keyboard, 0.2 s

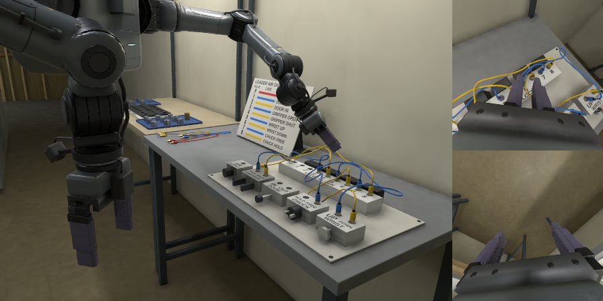R -184 298 477, 0 100 0, 23 0 97, 94. L 329 292 990, 65 74 -14, -22 1 -98, 22. Base. Camera 456, 0 30 95, 100 -1 0

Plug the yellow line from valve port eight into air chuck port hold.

L> a11 r3 w42 i1 e7 j4
